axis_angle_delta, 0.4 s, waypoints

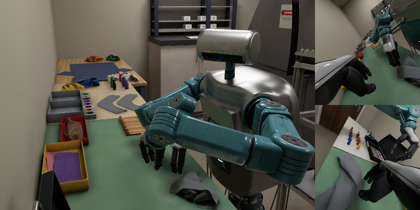R 365 144 68, 2 6 -100, 55 83 6, 31, tips 15 24 124, 21 70 125, 4 70 125. L 490 257 164, -8 -21 -97, -19 96 -20, 23, tips 15 -28 124, 21 -66 125, 4 -66 125. Base. Camera 701 1020 589, -27 -91 -31, -96 28 0

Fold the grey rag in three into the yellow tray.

right position: -0.7 1.2 -0.5; rotation: -0.61 0.18 -0.77 2.5; gripper: 3.1; thumb: 0.0 0.0 0.0; index: 0.0 -0.1 0.0; middle: 0.0 0.0 0.0
left position: 1.4 -0.6 0.7; rotation: -0.32 -0.78 -0.54 9.3; gripper: 2.4; thumb: 0.0 0.0 0.0; index: 0.0 0.0 0.0; middle: 0.0 0.0 0.0
base: 0.0 0.0 0.0
